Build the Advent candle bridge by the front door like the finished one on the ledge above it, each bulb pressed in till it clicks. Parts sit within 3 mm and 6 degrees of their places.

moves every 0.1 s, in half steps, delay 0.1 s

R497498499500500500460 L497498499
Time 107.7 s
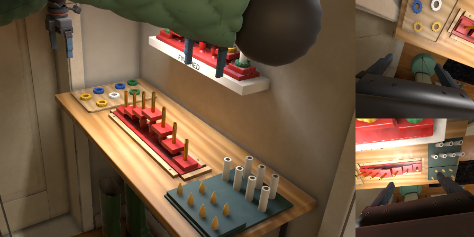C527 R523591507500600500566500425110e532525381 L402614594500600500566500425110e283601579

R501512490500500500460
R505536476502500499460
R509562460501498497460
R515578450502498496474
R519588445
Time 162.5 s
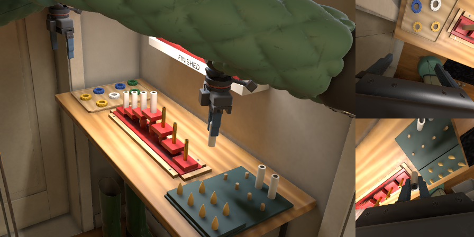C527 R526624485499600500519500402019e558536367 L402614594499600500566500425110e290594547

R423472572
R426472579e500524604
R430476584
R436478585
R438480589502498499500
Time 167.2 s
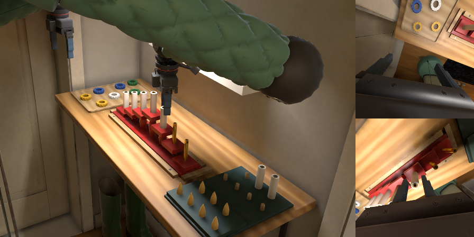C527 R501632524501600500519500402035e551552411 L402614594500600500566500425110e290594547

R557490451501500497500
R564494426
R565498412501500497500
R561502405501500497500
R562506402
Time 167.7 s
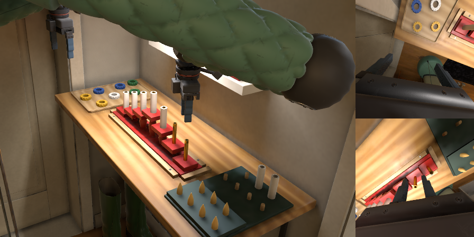C527 R517631506503600501519500402035e556546389 L402614593500600500566500425110e290594547

R562508407501498497500e510470416
R567512411
R571514418
R576518424499500498500
R586520437
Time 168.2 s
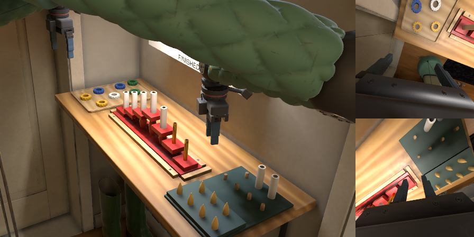C527 R536635483505600501520500402035e557538365 L402614593499600500566500425110e290595547

R594524451499500503500
R601526467
R600526482499500505500
R587524494
R567520501499502503500e503504526
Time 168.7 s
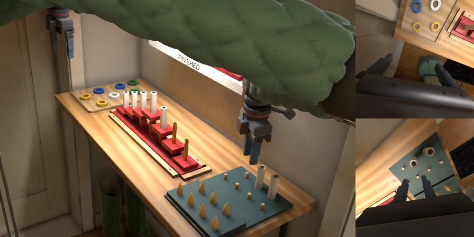C527 R562643475501600500520500402035e556536359 L403614593499600500566500425110e290595547

R538514501
R512508500500500500500
hold
hold
hold
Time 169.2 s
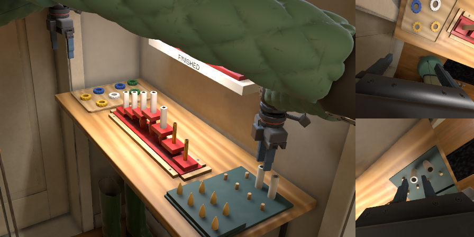C527 R567646475500600500520500402035e557536361 L402614593499600500566500425110e290594547

hold
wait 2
R497496502
R495496503
R494496501
hold
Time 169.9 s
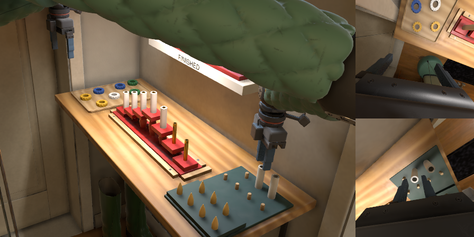C527 R566646476500600500520500402035e557536361 L403614593499600500566500425110e290594547

hold
hold
R497512499
R497526499
R497534499
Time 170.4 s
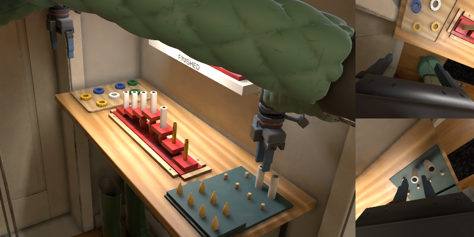C527 R566649476500600500520500402035e556537362 L402614593499600500566500425110e290594547

R500532500
R499524498
R497514499
hold
hold
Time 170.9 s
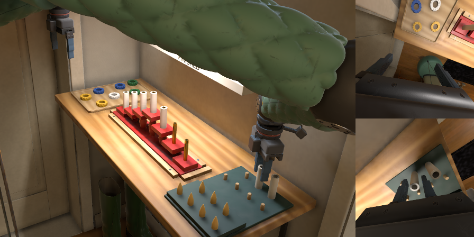C527 R566655476500600500520500402035e556540364 L403614593499600500566500425110e290594547

R497496499500500500483
hold
hold
hold
R498494501500500500497
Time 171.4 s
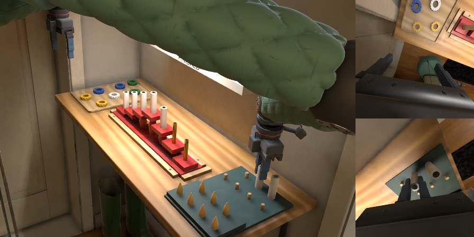C527 R566655476500600500520500402019e556540364 L402614593499600500566500425110e290594547

R498480501
R497462499
R499444498501500497496
R492434498501500497508
R469426499500500496500
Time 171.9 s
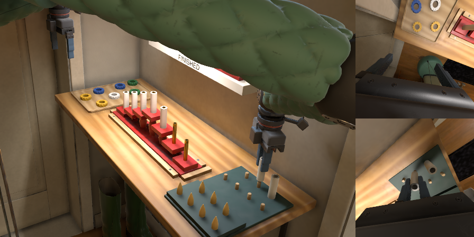C527 R566644476501600500520500402019e556536360 L403614593499600500566500425110e290594547

R440428500500498493500
R415440505503498489500
R399454509502498487500
R396466523501498490500e506508534
R396470536501498495500
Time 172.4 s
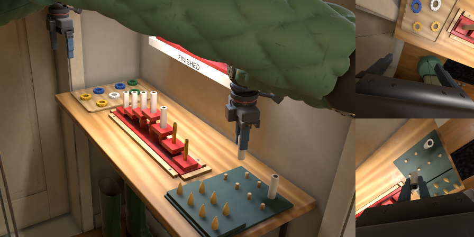C527 R545631478510599502521500402019e557533359 L402614593499600500566500425110e290594547

R405472552
R410474563499500503500
R415476569499500505500
R416476574498502508500
R419478576497502511500
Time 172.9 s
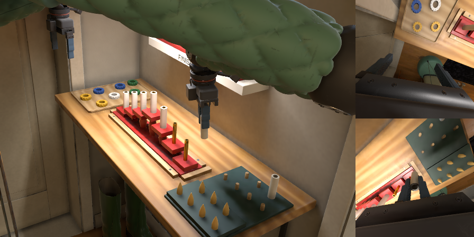C527 R521624495507600501521500402019e558540378 L403614594499600500566500425110e290594547

R421480575499502510500
R432486567501502509500e490522591
R446494551500500507500
R470504529
R488512507
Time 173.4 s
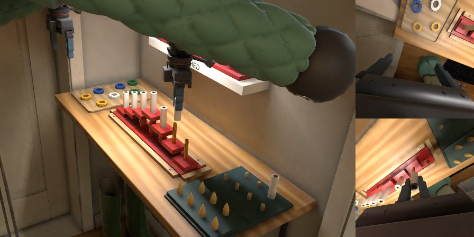C527 R506623511501600500520500402019e556545397 L402614594499600500566500425110e290594547

hold
R500502496
hold
hold
hold
hold
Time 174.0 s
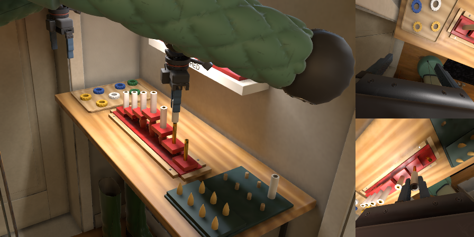C527 R505624511500600500520500402019e555546397 L402614594499600500566500425110e290594547

R501498497
R502498496
hold
hold
hold
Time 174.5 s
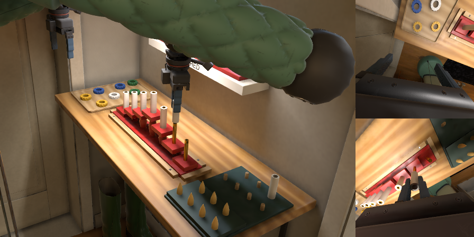C527 R506624511500600500520500402019e555546397 L402614594499600500566500425110e290594547

R499502498
R498506497500502500500
R498508497
R499508498
R499506498
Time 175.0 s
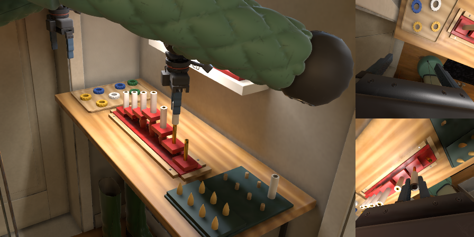C527 R506626511500600500519500402019e555547397 L402614594499600500566500425110e290594547

hold
hold
hold
R499520498
R499544498
R498558497
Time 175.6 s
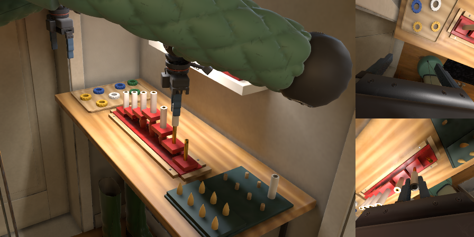C527 R506630511500600500519500402019e554549398 L402614594500600500566500425110e290594547

R501558497
R501546497
R499530498
R499514498
R499506498500498500517
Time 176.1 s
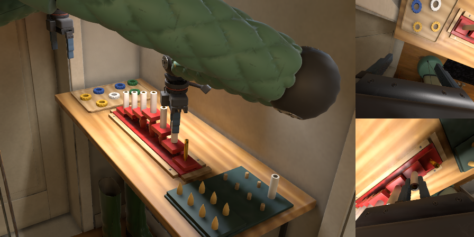C527 R506642511500600500519500402019e552554398 L402614594499600500566500425110e290594547

hold
hold
hold
R501496497
R501484497
